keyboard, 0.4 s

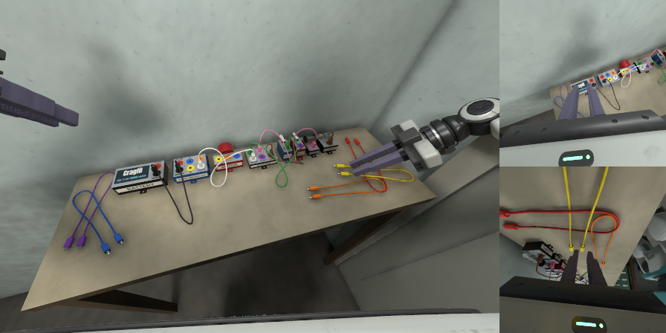R 317 416 346, -68 73 7, -10 0 -100, 21. L -313 176 254, -2 82 57, 100 1 3, 21. Base. Head -2 50. Camera 1338, 0 76 65, 100 0 0

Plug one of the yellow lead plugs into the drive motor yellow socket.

R> a5 f9 w3
